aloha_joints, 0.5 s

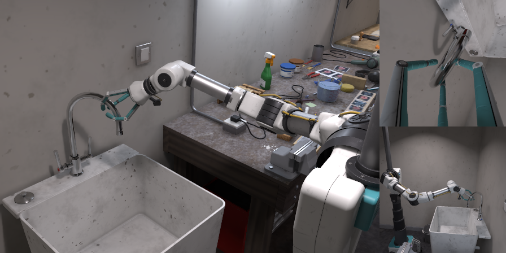R joints 66 35 -45 63 -120 51 81, 882 -204 1151, 78 26 -57, -36 93 -8, 20, tips 0 -21 196, 12 8 195, -12 7 194. Torso joints 460. Base. Camera -95 629 1771, 52 -71 -47, -80 -60 3
[1.152, 0.615, -0.787, 1.108, -2.092, 0.884, 1.417, 0.12, 0.000, -0.021, 0.196, 0.012, 0.008, 0.195, -0.012, 0.007, 0.194, 0.460, 0.000, 0.000, 0.000]

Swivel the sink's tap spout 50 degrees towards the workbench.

[1.166, 0.585, -0.734, 0.880, -1.892, 0.811, 0.946, 0.42, 0.000, -0.039, 0.200, 0.042, 0.024, 0.200, -0.035, 0.020, 0.200, 0.460, 0.000, 0.000, 0.000]
